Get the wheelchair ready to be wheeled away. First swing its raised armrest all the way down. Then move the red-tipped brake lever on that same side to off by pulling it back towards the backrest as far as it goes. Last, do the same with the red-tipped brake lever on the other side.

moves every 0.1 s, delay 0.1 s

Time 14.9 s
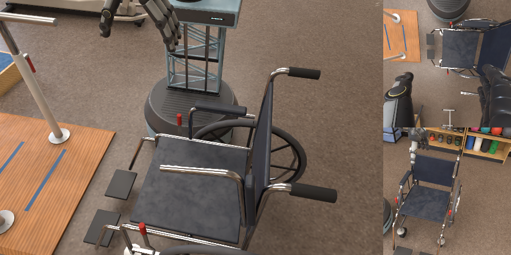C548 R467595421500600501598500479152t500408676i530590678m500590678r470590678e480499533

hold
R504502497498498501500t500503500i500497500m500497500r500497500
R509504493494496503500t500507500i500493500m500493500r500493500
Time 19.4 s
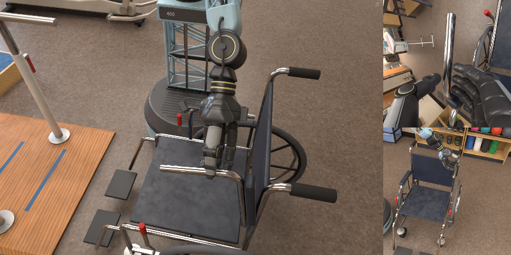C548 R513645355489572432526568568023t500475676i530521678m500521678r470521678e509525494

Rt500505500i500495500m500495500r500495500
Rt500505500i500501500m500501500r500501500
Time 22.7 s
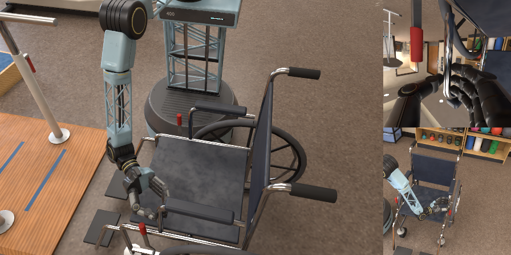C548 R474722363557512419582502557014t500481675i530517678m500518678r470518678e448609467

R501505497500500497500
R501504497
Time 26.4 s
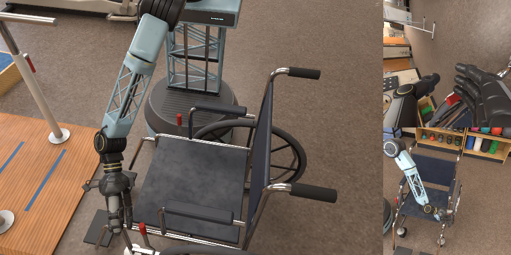C548 R441729354513560421491580560032t500472676i530526678m500527678r470527678e480594460

hold
hold
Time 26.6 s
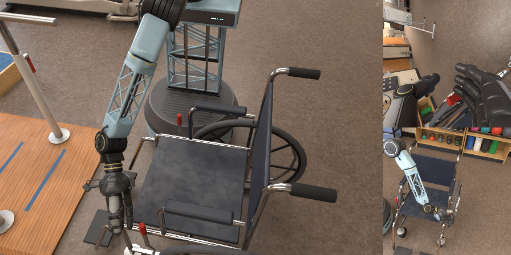C548 R441729354512560421491580560032t500472676i530526678m500527678r470527678e480594460

R509501499
R518502497
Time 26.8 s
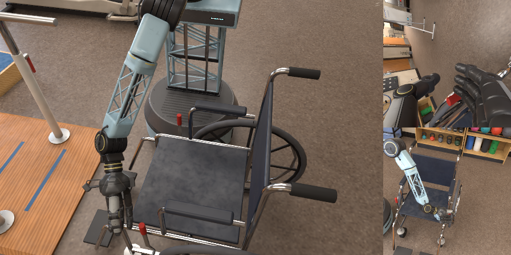C548 R441729354512560421491580560032t500472676i530526678m500527678r470527678e480594460

R523501495
R523501495
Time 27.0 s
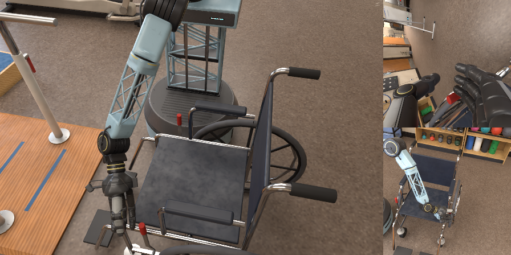C548 R445729354512560421491580560032t500472676i530526678m500527678r470527678e483594459

R524502495e513498499
R528503494
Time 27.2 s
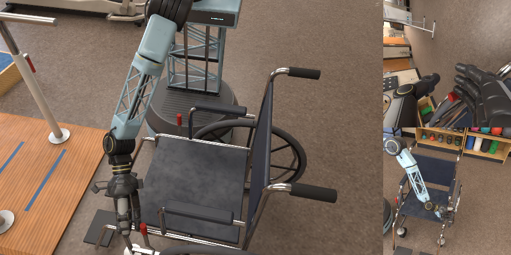C548 R449729353512560421491580560032t500472676i530526678m500527678r470527678e486594459

R529504494
R528506494
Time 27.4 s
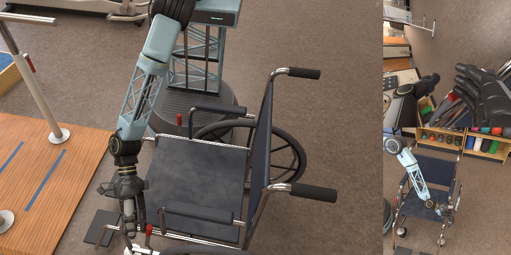C548 R454730352512560421491580560032t500472676i530526678m500527678r470526678e488594459

R523504495r500500501
R517501497
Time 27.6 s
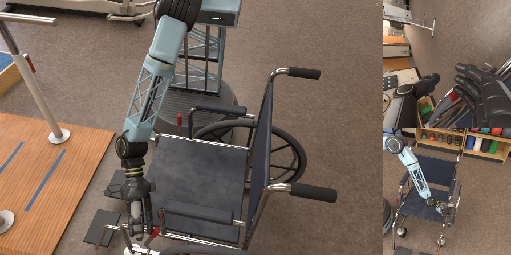C548 R460731350512560421490580560032t500472676i530526678m500527678r470526678e492595459

R511500498
R508501499
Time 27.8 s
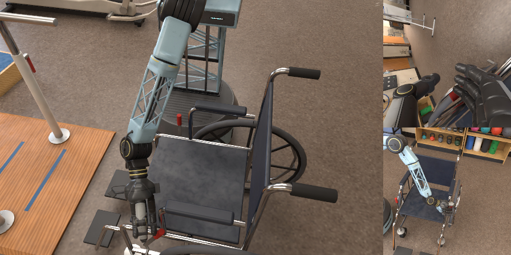C548 R462731350511560421490580560032t500472676i530526678m500527678r470526678e494595459

hold
Rr500504501
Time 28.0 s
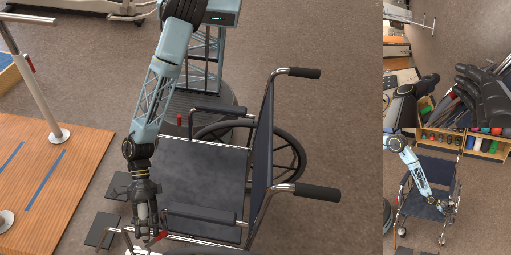C548 R464731349512560421490580560032t500472676i530526678m500527678r470524678e495595459

hold
R501500501r500505501
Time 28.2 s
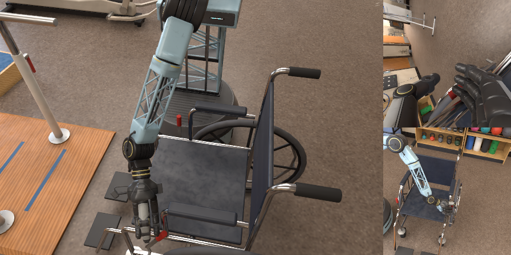C548 R464731350512560421490580560032t500472676i530526678m500527678r470524678e495595459

R494499508
R484498519r500505501
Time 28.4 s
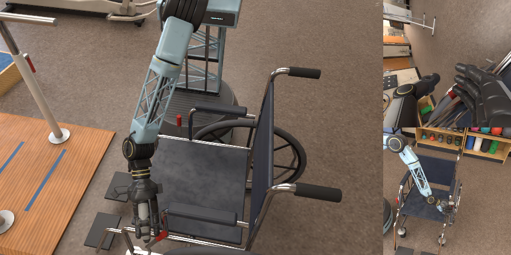C548 R464731350512560421490580560032t500472676i530526678m500526678r470525678e495595459

R477497536501501498500r500502500e485485503
R477497550502503495500r500499499e481478505
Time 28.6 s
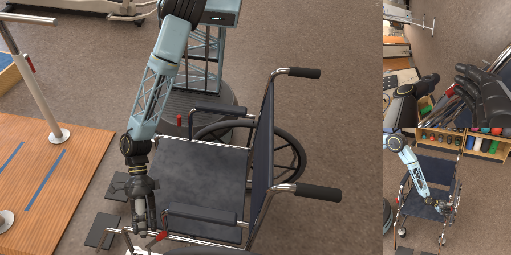C548 R460731355512560421491580560032t500472676i530526678m500526678r470528679e494593459

R481497560503504493500
R487498565503504493500
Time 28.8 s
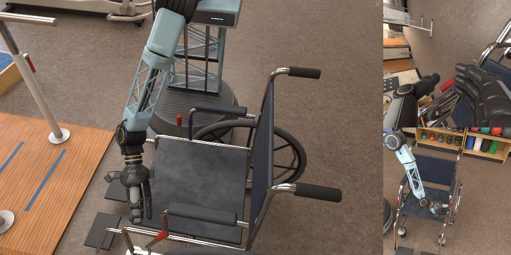C548 R455730367512561422496579561032t500472676i530526678m500526678r470528678e491589460

R492498567503503493500
R495499567504503493500e485480507
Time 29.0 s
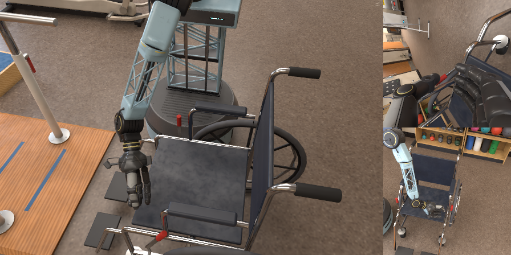C548 R453730381512562423502578563032t500472676i530526678m500527678r470527678e488583461

R498500567504504493500e484482507
R501500567503504493500e485486506
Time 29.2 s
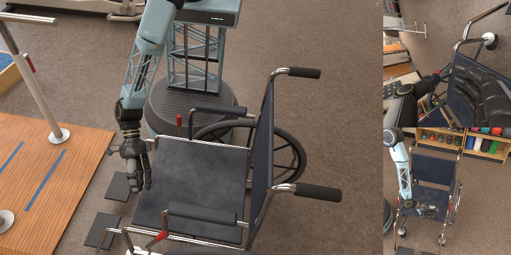C548 R451729395513564424507576565032t500472676i530526678m500527678r470527678e486579462

R503501568503503493500e485490505
R504501568503503493500e485494504
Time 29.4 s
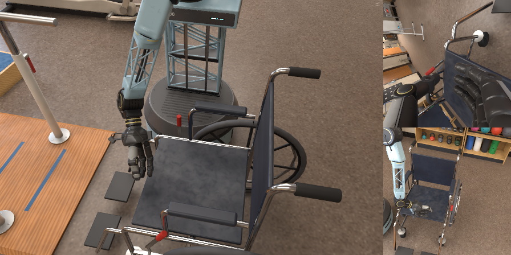C548 R452729409513565425513574566032t500472676i530526678m500527678r470527678e483576464

R506502568503503493500e485497503
R507503567503503494500e482501503
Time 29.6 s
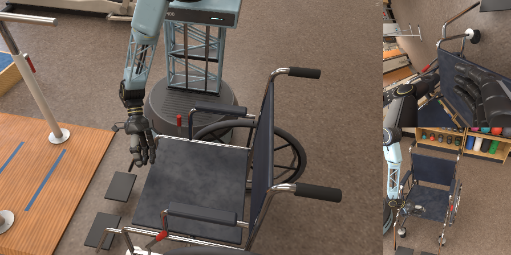C548 R452729424514566426518572567032t500472676i530526678m500527678r470527678e480574465

R509503565503503494500e482504502
R510503564503503494500e482508501
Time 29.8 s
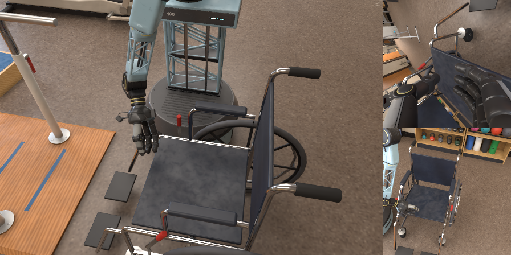C548 R454729438515567427523570568032t500472676i530526678m500527678r470527678e477574465

R512504566503503494500e481514500
R514505568503503495500e480521499
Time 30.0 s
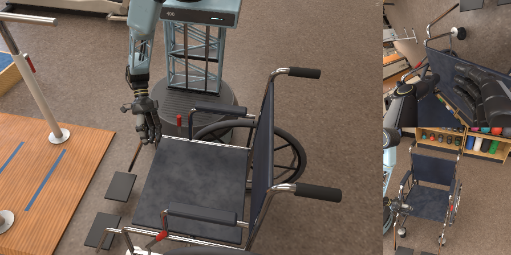C548 R456730451516568428527567569032t500472676i530526678m500526678r470527678e474575465

R516506565502503495500e479525497
R517506560502502496500e479531498
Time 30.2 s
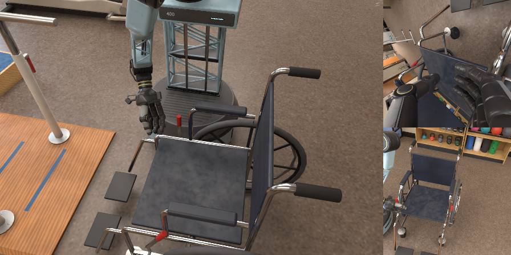C548 R459730466516569429531565569032t500472676i530526678m500527678r470527678e470579465

R514506549501501497500
R511504535
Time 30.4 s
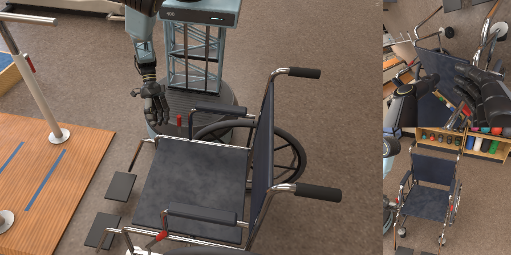C548 R462731478516569430534563570032t500472676i530526678m500527678r470527678e466585464

R507503519
hold
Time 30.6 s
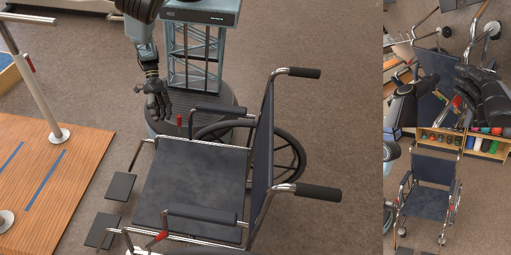C548 R464732484517569430535563570032t500472676i530526678m500527678r470527678e463591464

R500500501
hold
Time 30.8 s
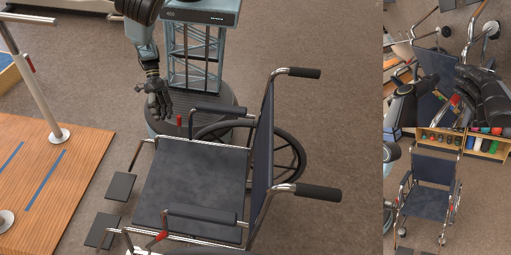C548 R464732485517569429534563570032t500472676i530526678m500527678r470527678e463593464

R501500500
R509499495
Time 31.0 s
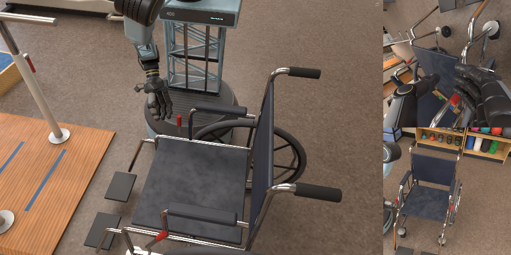C548 R464732485517569429535563570032t500472676i530526678m500527678r470527678e462593464

R519497489e526494494
R525497489e541498490
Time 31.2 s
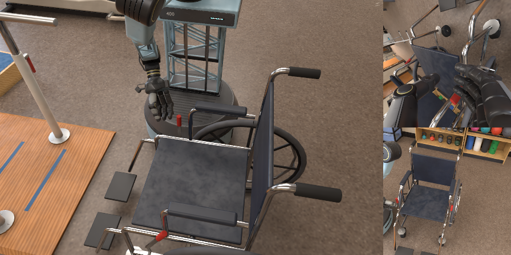C548 R467732483517569429535563570032t500472676i530526678m500527678r470527678e464592463

R525499492e538500491
R526502494
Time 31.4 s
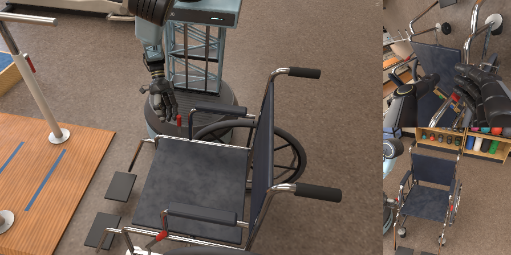C548 R472732481517569430534563570032t500472676i530526678m500527678r470527678e472591462

R530503493
R534504493e540505494
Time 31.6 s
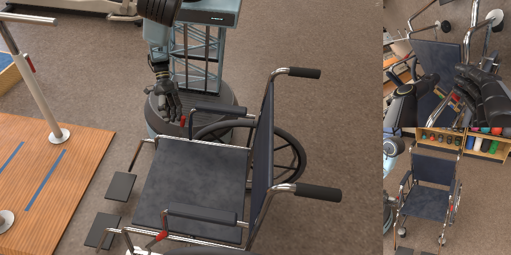C548 R477732480517569430534563570032t500472676i530526678m500527678r470526677e478592461

R533504493r500501501e549506494
R524503495e534504497
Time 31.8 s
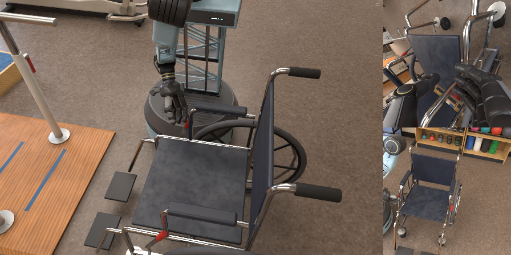C548 R484733479517569430534563570032t500472676i530526678m500527678r470526677e486592459

R510502498e513502499
Rr500504502
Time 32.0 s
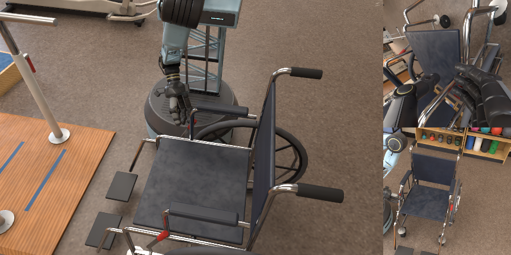C548 R488733478517569430534563570032t500472676i530526678m500527678r470524677e494593459

hold
hold
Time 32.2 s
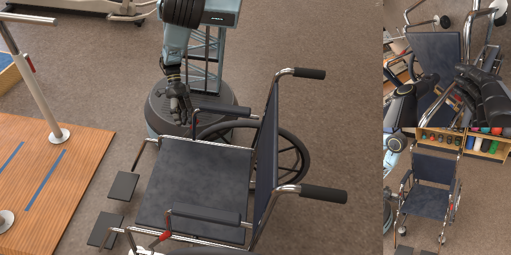C548 R489734478517569430534563570032t500472676i530526678m500527678r470527678e495593459

hold
Rr500500499
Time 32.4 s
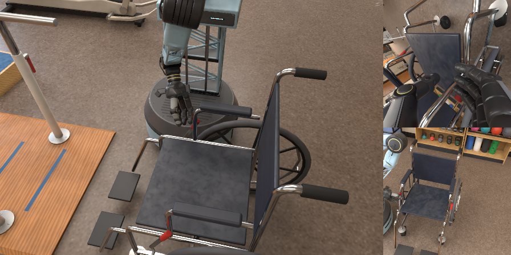C548 R488734478517569430534563570032t500472676i530526678m500527678r470527679e495593459

hold
R490498500t500496500i500504500m500503500r500503500
R475496500t500493500i500507500m500507500r500507500
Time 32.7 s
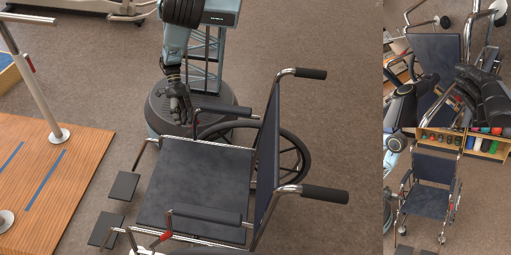C548 R488734478517569430534563570032t500472676i530526678m500527678r470527678e495593459

R458490495t500490500i500510500m500510500r500510500
R447482487t500488500i500511500m500511500r500511500e469472508
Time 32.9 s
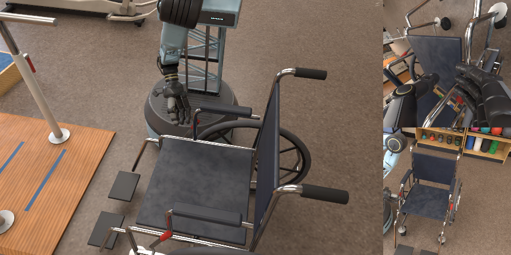C548 R484733478517569430534563570037t500469676i530529678m500529678r470529678e492593459

R446473477t500488500i500512500m500512500r500511500e472457513
R451467469t500490500r500509500
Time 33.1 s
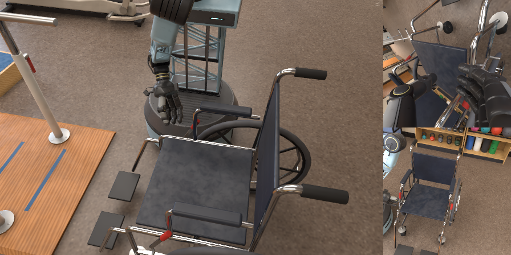C548 R473729475517569429535563570050t500463676i530536678m500536678r470536678e485588460

R459463463t500494500
R466460461
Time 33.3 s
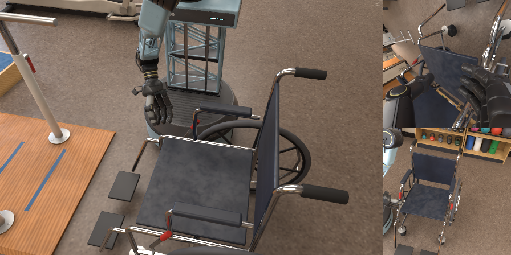C548 R463723469517569429535563570063t500456676i530542678m500542678r470542678e481577464

R474463465r500501500
R482470473
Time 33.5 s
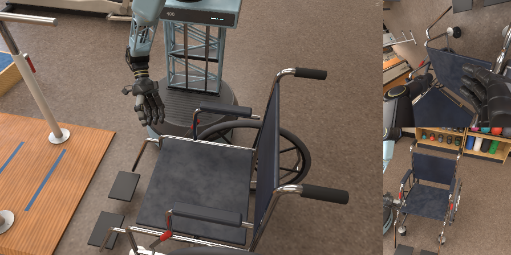C548 R455714460518569429535563570067t500454676i530544678m500544678r470544678e481565468

R490482483
R496492492
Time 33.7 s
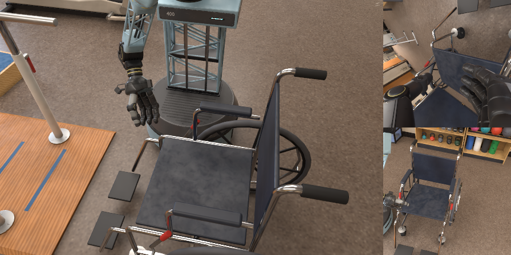C548 R451708454517569430535563570067t500454676i530544678m500544678r470544678e482557471

R500499498
hold
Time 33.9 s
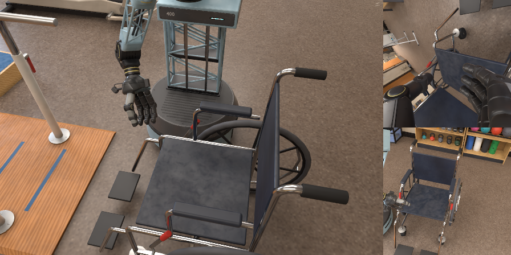C548 R450706452517569430535563570067t500454676i530544678m500544678r470544678e482555473

hold
hold
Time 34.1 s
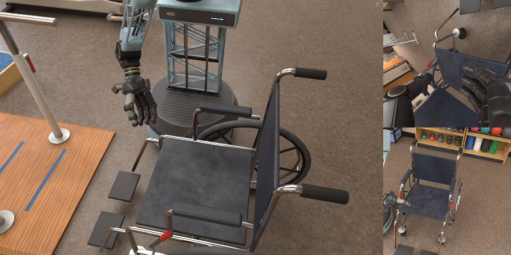C548 R450706452517569430535563570067t500454676i530544678m500544678r470544678e482555473

hold
hold
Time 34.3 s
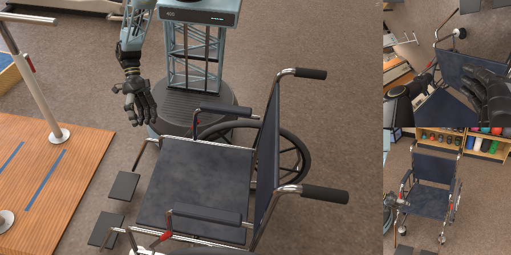C548 R450706452517569430535563570067t500454676i530544678m500544678r470544678e482555472

hold
hold
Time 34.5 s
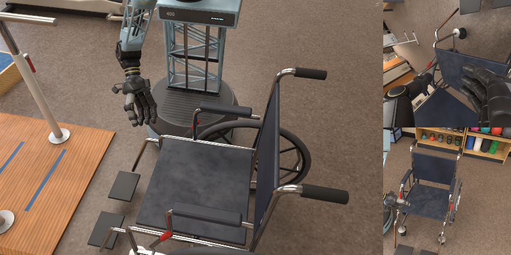C548 R450706452517569429535563570067t500454676i530544678m500544678r470544678e482555472

hold
hold
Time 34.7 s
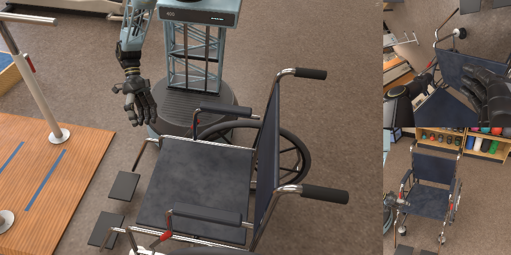C548 R450706452517569429535563570067t500454676i530544678m500544678r470544678e482555472

hold
hold
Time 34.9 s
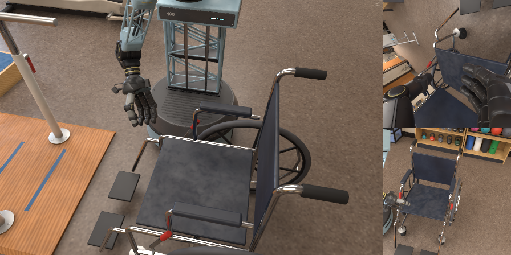C548 R450706452517569429535563570067t500454676i530544678m500544678r470544678e482555472

done
